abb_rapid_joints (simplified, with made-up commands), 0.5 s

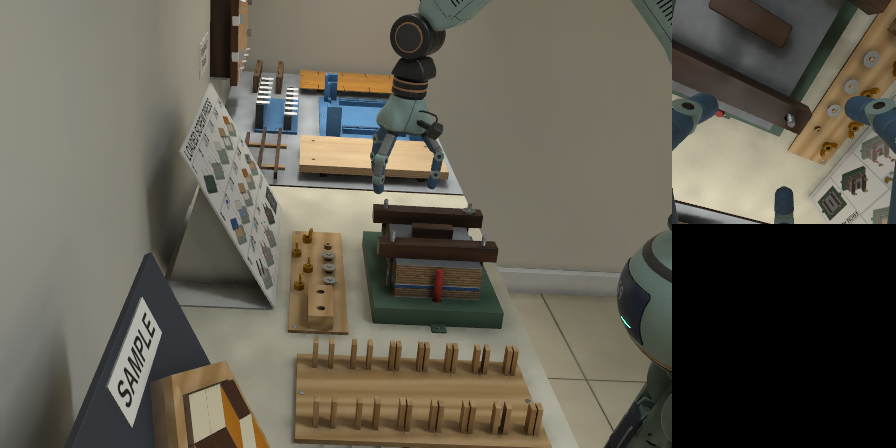R joints 20 32 101 4 40 -29, 492 -173 164, 6 1 -100, 99 10 6, 108, tips 0 -65 147, 52 30 146, -53 31 147. Torso joints 321. Base. Camera 471 1237 671, 8 -92 -40, -99 -11 7
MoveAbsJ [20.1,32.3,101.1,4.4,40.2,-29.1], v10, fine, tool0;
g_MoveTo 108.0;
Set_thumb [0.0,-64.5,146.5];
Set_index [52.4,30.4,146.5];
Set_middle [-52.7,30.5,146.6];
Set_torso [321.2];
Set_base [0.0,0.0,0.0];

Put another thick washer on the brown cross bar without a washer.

MoveAbsJ [14.5,50.0,78.6,1.7,44.4,-24.4], v300, fine, tool0;
g_MoveTo 71.0;
Set_thumb [0.0,-49.2,146.5];
Set_index [33.4,19.2,146.5];
Set_middle [-33.5,19.2,146.6];
